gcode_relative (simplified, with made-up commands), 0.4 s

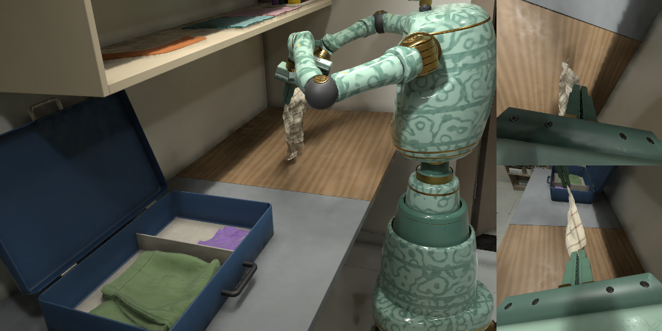R 489 -82 285, 21 81 -54, 94 -2 34, 2. L 486 175 291, 34 -15 -93, 94 -1 34, 2. Base. Camera -53 1706 748, 39 -83 -39, -92 -38 -9

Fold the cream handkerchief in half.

T1 G91 G1 X19.9 Y-0.8 Z-13.6 A-0.1 B-2.0 C0.1 S5.2
T2 G91 G1 X20.0 Y-0.8 Z-13.6 A0.2 B-2.2 C-0.1 S0.0
